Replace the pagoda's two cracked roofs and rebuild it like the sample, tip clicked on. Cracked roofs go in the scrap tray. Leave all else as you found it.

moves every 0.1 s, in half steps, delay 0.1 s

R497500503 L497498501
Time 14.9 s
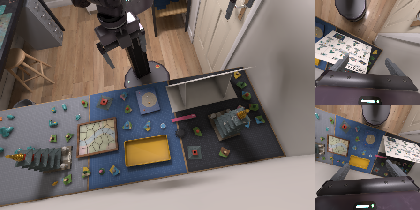C567 R464600337500600500586500551110e411538392 L576619408500600500586500551110e550548479

R497502503 L497502501
R497510501e510516497 L497510503e499514491
R497522501e510528497 L497522503e498526493
R497534503e509538499 L497532501e499536491
R497542503e506544496 L497540501e499542491
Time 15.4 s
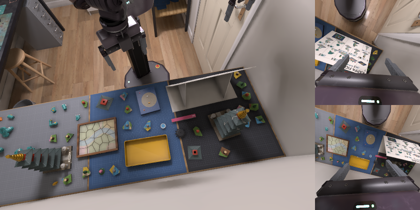C567 R464604337500600500586500551110e411540392 L576623408500600500586500551110e550550479

R497550501e501548492 L497548501e503546492
R496550500e501546492 L497548503e503544492
R495542502e504544495 L495540502e500542494
R497538503e507542498 L497536501e499540491
R497536503e509542499 L497534501e497540490
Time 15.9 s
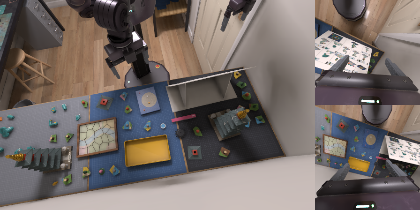C567 R464617337500600500586500551110e410552391 L576636408500600500586500551110e551562479

R497538503e509542499 L497536501e499540491
R497538501e509542499 L497536501e499540491
R497538501e510542497 L497538501e499540491
R497536503e509542499 L497536501e499540491
R497538503e509542499 L497536503e498540493
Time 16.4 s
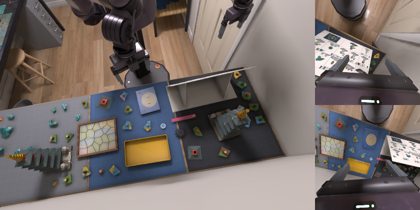C567 R464627337500600500586500551110e410563391 L576647408500600500586500551110e551573479

R497538501e510542497 L497536503e498540493
R497538501e508542496 L497538501e499540491
R497536503e507542498 L497536501e499540491
R497540503e507542498 L497538501e499540491
R497538501e509542499 L497536501e499540491
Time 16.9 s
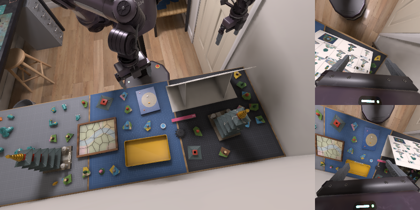C567 R464639337500600500586500551110e410576391 L576659408500600500586500551110e551586479

R497538501e510542497 L497536501e499540491
R497534501e511542500 L497532501e496538492
R497526503e515538506 L497526501e493536491
R497514503e515526506 L497514501e495524492
hold
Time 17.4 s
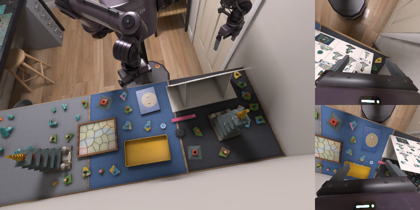C567 R464647337500600500586500551110e411584392 L576667408500600500586500551110e550594479

L497498503
hold
hold
hold
R497500501500478500460 L497500501500520500460
R497500501500452500460 L497498501500544500460e501502492
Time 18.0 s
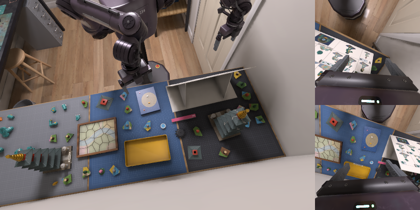C567 R464647337500600500585500553110e412585393 L576667408500600500587500549110e550595479

R497500503500426500460e505504498 L497498501500568500460
R497500503500404500500 L499500502500586500500e500504494
R497500501500396500460 L497500501500594500460e502504494
R497500501500396500464e507506494 L497500501500596500460e500502494
R497500501500394500500 L497498503501596498461e500502494
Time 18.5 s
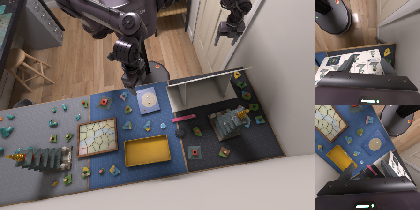C567 R464647337500600500519500598070e411585393 L576667408500600500597501477070e550595479

R497500501500394500500e507506494 L497498501501596498500
R497500503500394500500e507506494 L497498501500596500500e498502493
R497502501500396500500 L497498501500596500500e502506494
R497498501500396500500 L497500501500594500500e502504494
R497498503500394500500e507506494 L497498501500594500500e500502494
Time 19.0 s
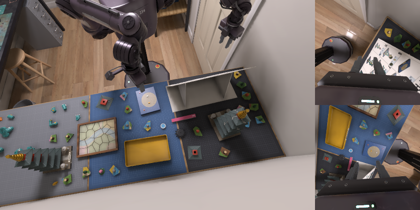C567 R464647337500600500427500569051e412584394 L576667408500600500540500409034e550595479

R497500501500394500500 L497498501500596500500
R497500501500394500500 L497498501500596500500e498502493
R497500503500394500500 L497498503500586500500
R497500503500396500500 L499500504500572500500e502502494
R497500501501396498500e506508489 L497494501497542497500
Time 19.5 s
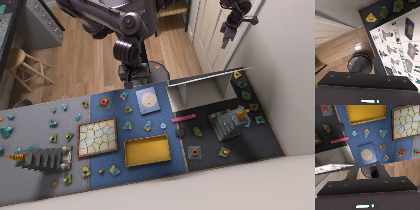C567 R464647337499600500403499474051e411584394 L576667408500600500457500410034e550595479

R497500501501394498500 L495488502494516493500
R497500501500394500500 L490476503492506488500e490484528
R497498503500394500500e509504493 L487466506487506483500e487480540
R497500503500394500500 L485460507482508479500e493488553
R496500500500398500500 L483456505480510478500
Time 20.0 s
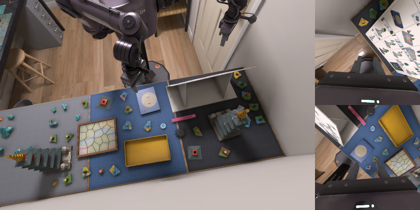C567 R464647337500600500461500408051e411585393 L575662408509599493443499418034e548592486

R497498501500408500500 L483452505479510477500
R497500501500422500500 L485452505479510475500
R497500501500452500500 L483452506481510476500
L483452506481508476500
L483450505479508475500
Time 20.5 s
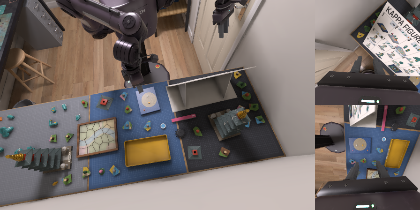C567 R464647337500600500537500407051e412585393 L570648410531591471435498424034e546592506

L483452505479510475500
L483456506482510479500e483500541
L485462505485508482500e481496534
L488472504490506488500
L493484502494504493500
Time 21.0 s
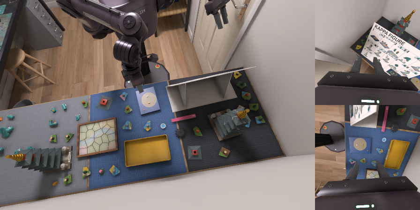C567 R464647337500600500536500407051e412585393 L566637411545576453428500430034e543593517

L497492501
L497496501499500497500
hold
hold
hold
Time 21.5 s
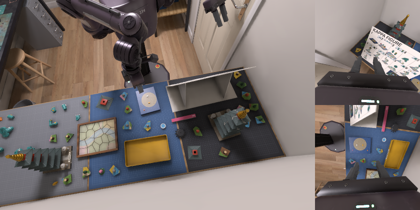C567 R464647337500600500536500407051e412585393 L566635411546574451428500431034e543593518

hold
R497500503
R494500504 L497498503
hold
hold
hold
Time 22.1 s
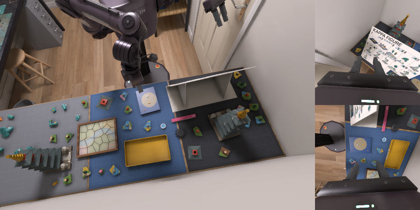C567 R464647337500600500536500407051e411585393 L566635411546574451428500431034e543593518

hold
B502501498
B508503494
B517505487
B526508480
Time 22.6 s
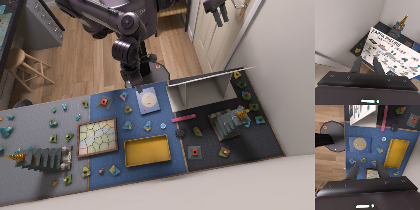C567 R463647336500600500535500406051e412585393 L566635409546574450427500432034e545593516

B534511474
B540513470
B545514466
B548515463
L495496502500500500500 B549515461
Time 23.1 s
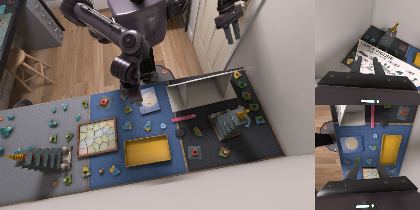C567 R464647316500600500523500403051e420585379 L575635375539574445419500442034e568593483

B549515462
B548514463
R497498503 B545513465
B540512469
B534511474
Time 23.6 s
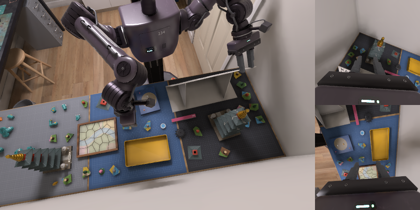C567 R460648296500600500510500401051e424584366 L578635341532574441412500453034e583593453

B526509479
B517506486
B509503493
hold
hold
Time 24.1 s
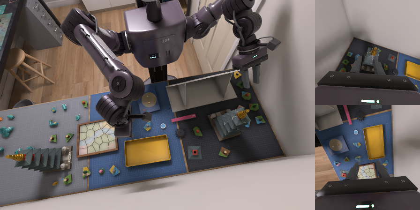C567 R458647288500600500505500400051e426584359 L579635325528574439409500458034e591593435

hold
hold
hold
hold
hold
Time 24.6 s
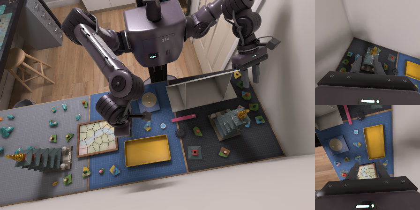C567 R458648288500600500505500400051e427585359 L578635326528574439409500458034e591593434

hold
R507504505500500496500 L494502493500502500500
R522510504502498490500 L490508481500506500500
R541520504504498482500e475512487 L485514465500510500500
R559526507505498474500 L482516455500514500500
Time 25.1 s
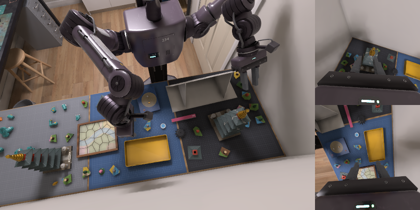C567 R462649289505600501505501400051e424585358 L577637323526574438408500461034e591593433

R573530510505496468500 L483514464500512500500
R579532512505496463500 L487508476500508500500
R581530513506496462500 L491502490
R581530511506496462500
R581530511506496462500
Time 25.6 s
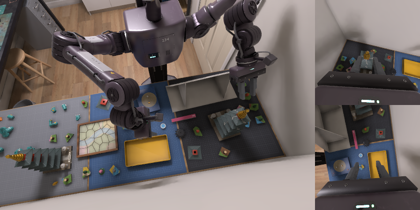C567 R483658291535593508510504401051e411595349 L574640315521575437405500468034e591592427

R583530512506496462500
R581530511505496463500
R581528511505496463500
R581528511506496462500
R579528510506496462500
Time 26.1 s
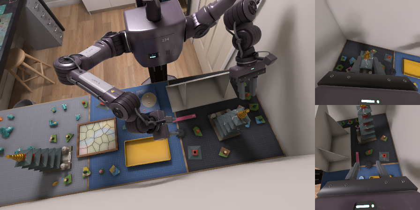C567 R508667294567573515516506402051e403617337 L574640315521575437405500468034e591592427

R579528512506496462500
R579528512506496462500
R579528510506496462500
R579528510506496462500
R579528512505496463500
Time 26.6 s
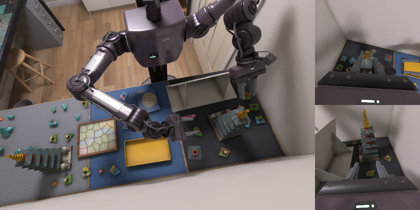C567 R528674296585547521522505403051e405634331 L574640315521575437405500468034e591592427

R577528511503496463500
R577528511503496463500
R575526511505496463500
R569524510506496466500
R560522510505498470500
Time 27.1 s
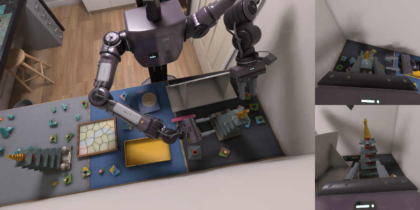C567 R550682299595515527527502404051e418655327 L574640315521575437405500468034e591592427

R542514507504500478500
R523508506501500485500
R507502505501500492500
hold
R497498501500500500500 L497498501
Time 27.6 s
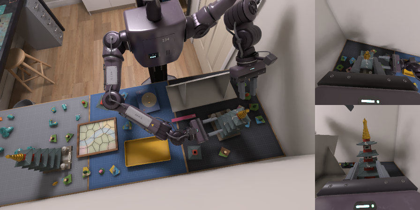C567 R558685300596500528528500404051e428667329 L574640315521575437405500468034e591592427

hold
R501498503
R511500504
R523502506
R536502511500502500500
R546502515 L497500501
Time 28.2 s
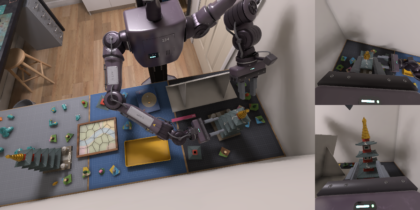C567 R561685300596500528528500404051e431667329 L574640315521575437405500468034e591592427

R545500517 L500506496
R541498515 L502512490
R540498513 L504522482
R539498515 L506528477500502500500
R534498512 L507530475
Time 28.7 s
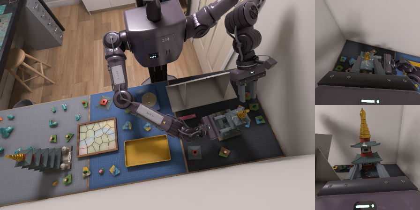C567 R574686304596500528528500404051e442668331 L575643312521575437405500468034e591592425

R528496510500500500460 L506528477
R518492509500500500460 L504522482
R507490505498502499460 L500516487
R500494504 L500512489
R497496503500500500500 L502512490498500499466
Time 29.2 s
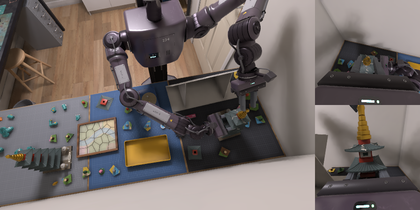C567 R581685306596500527527500404051e449667332 L578650306521575437405500469034e591593419

R497496503500498500460 L501510492
R497498501500500500500 L500506496
L499502497
hold
hold
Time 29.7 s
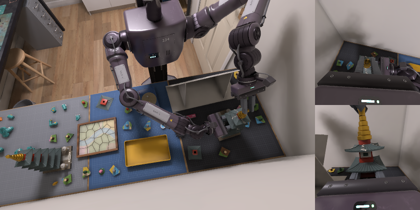C567 R581685306596500527527500404035e449667332 L578653304521574436405500469015e592593417

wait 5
R497496501
hold
hold
R497498501
R497502501
R497504501
R497508501
L499492502
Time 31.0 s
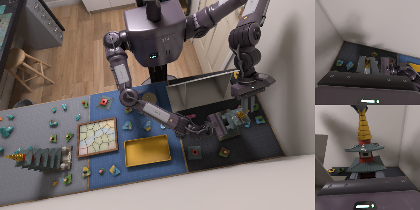C567 R581685306596500527527500404035e449667332 L578653304521574436405500469013e592593417

L499482502
L499472502
L497462503
L495454507
L496470511
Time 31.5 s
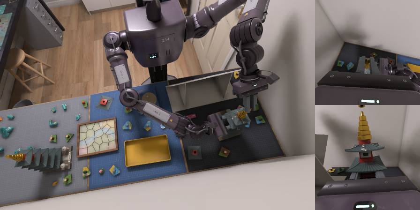C567 R581685306596500527527500404035e449667332 L578648304521574436405500469013e591592418

L504478506
L516484502
L541490492
L565498481
L584502469e518520481
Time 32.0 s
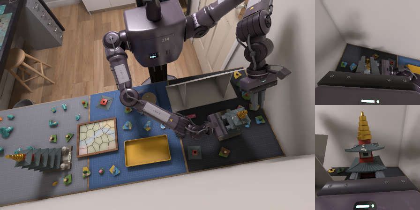C567 R581685306596500527527500404035e449668332 L587643303521574436405500469013e592593420

L594504464
L599504464
L596502465
L591502468
L581500470
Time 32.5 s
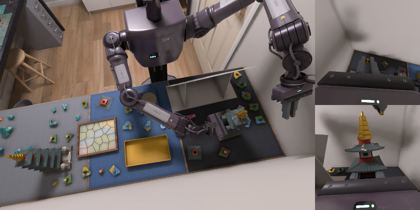C567 R581685306596500527527500404035e449668332 L612644294521574437405500469013e594596415

L559498479
L534498489
L512498496
hold
L497498501
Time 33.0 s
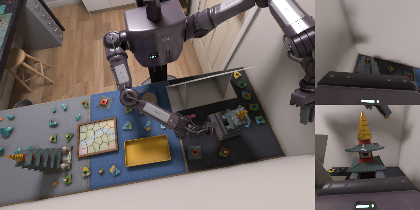C567 R581685306596500527527500404035e449668332 L623645289521574436405500469013e594598409

hold
R497506501
R497500501
R497492501
R497476501
R497460501 L497498503
R497444501 L497508501
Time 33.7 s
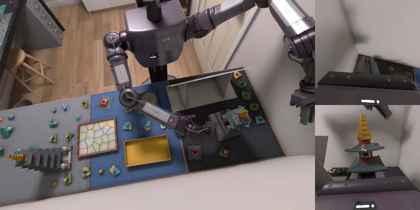C567 R581681306596501527527500404035e448665331 L624645289521574436405500469013e594598409

R497432501 L497526497
R497426501 L500554487
R497424501 L502578482500498500500
R497424501 L504594478
R497426501 L502600477500498500500
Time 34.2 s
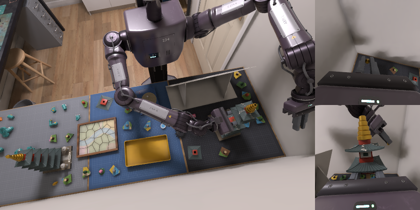C567 R581664306596500527527500404035e446659329 L624659286521574437405500468013e596601406

R496426505 L502604477500496500500e512544455
R494428504 L502602477
R491440501 L502602484498498499500
R485454499 L498602489498498499500
R472472494501504498500 L497598497
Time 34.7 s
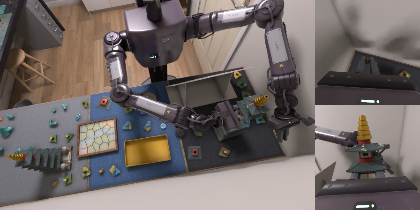C567 R581647306596500527527500404035e444650328 L626689279523575437406500465013e599612396

R461486490501508498500 L496586505
R454494485500508500500 L495560509
R454494485498506499500 L495534509
R454496487498506499500 L495514507
R454498487500508500500 L499502504
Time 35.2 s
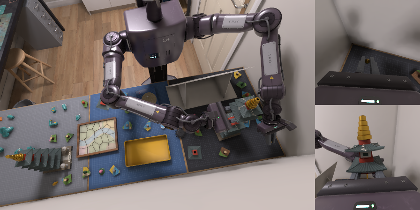C567 R570644302598500521521499402035e434649326 L625707280523574437406500465013e601620391

R454496485501508498500
R454496485501508498500
R454498485500508500500
R454498485500508500500
R454498485500506500500
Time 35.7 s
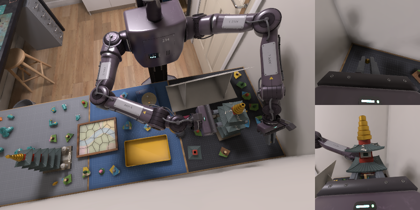C567 R557644296599500512512500401035e419651327 L625707280523574437406500465013e601620391

R455496488500506500500
R455496488500508500500
R458496487500508500500
R466496489
R478498496498502499500
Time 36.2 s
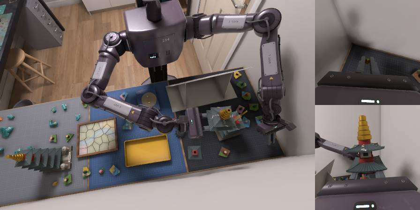C567 R546644292600500506506500400035e409651329 L625707280523574437406500465013e601620391

R489498500
hold
hold
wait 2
R497498501501502498500 L495496502
hold
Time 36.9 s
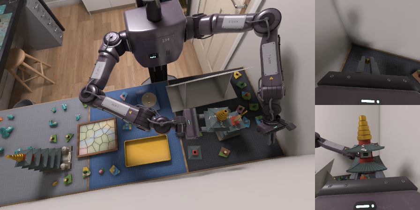C567 R545644292600500505505500400035e408651329 L625707280523574437406500465013e601620391

R497496503500500500500
hold
hold
L501504496
L503512491
